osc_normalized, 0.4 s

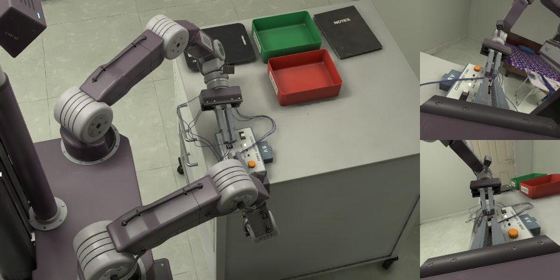R 425 143 701, 0 97 -24, 100 0 0, 10. L 426 205 709, -3 -94 -33, -99 -1 12, 10. Camera 142 -793 2083, 13 59 -80, 97 -23 -1

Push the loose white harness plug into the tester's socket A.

[0.000, 0.000, 0.000, 0.000, 0.000, 0.000, 0.99, 0.008, -0.007, -0.021, 0.000, 0.000, 0.000, 1.00]
